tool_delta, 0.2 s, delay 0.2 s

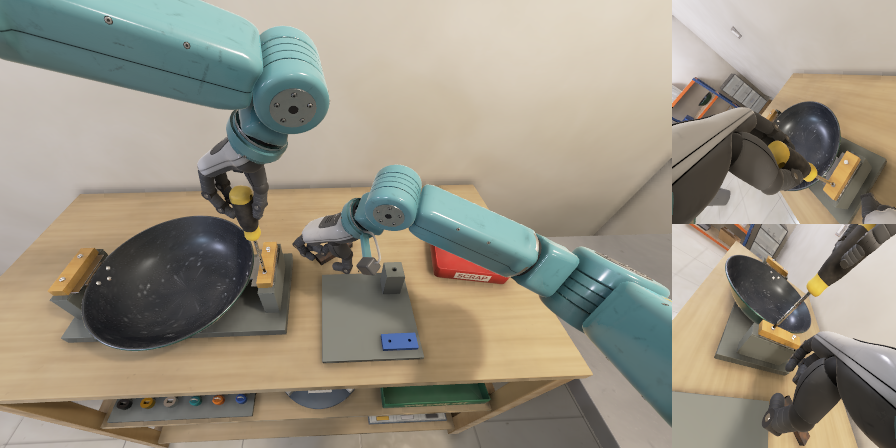R -23 434 313, 0 100 0, -90 0 44, 23, tips 16 21 106, 17 73 108, 6 44 74. L -141 283 310, -1 100 0, 97 1 -26, 22, tips 15 -26 124, 24 -64 125, 6 -63 125. Base. Head -3 46. Camera 576, 0 72 70, 100 0 0

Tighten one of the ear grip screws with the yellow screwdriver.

R500501500t500500500i500500500m500500500 L500502503500500613485t503477493i498513496m500509497 B500500500
